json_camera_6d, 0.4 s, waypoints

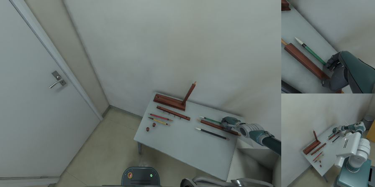R 631 248 708, 12 66 74, 33 -73 60, 34, tips 15 23 124, 21 72 126, 4 71 125, -13 72 121, -28 74 109. Base. Camera 745, 0 -66 -75
{"arm": {"position": [0.631, 0.248, 0.708], "rotation": [-0.936, -0.169, 0.308, 0.329, -0.732, 0.597], "gripper": 0.034, "thumb": [0.015, 0.023, 0.124], "index": [0.021, 0.072, 0.126], "middle": [0.004, 0.071, 0.125], "ring": [-0.013, 0.072, 0.121], "little": [-0.028, 0.074, 0.109]}, "base": [0.000, 0.000, 0.000]}

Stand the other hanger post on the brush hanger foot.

{"arm": {"position": [0.632, 0.270, 0.731], "rotation": [-0.936, -0.169, 0.308, 0.329, -0.731, 0.598], "gripper": 0.034, "thumb": [0.015, 0.023, 0.124], "index": [0.021, 0.071, 0.126], "middle": [0.004, 0.072, 0.125], "ring": [-0.013, 0.072, 0.121], "little": [-0.028, 0.074, 0.109]}, "base": [0.000, 0.000, 0.000]}
